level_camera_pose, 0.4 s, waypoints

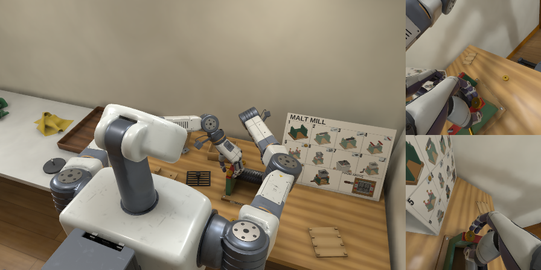R 245 908 915, -1 100 0, 76 1 -65, 39, tips 15 20 124, 24 73 125, 6 75 125, -10 39 65, -21 39 59. L 78 907 880, 0 100 0, -84 0 54, 31, tips 15 -24 124, 24 -70 125, 6 -69 126, -10 -40 66, -21 -39 60. Base. Camera 1780, -2 63 78, 100 3 0
R561727479499600500576501435039t500500500i500500500m500500500r500500500l500500500 L519727470500600500416500554031t500500500i500500500m500500500r500500500l500500500 B500500500

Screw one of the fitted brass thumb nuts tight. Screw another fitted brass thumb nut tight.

R563727480499600501593501462036i500499500m500497500r500501501l500500501 L519727470500600500416500554030
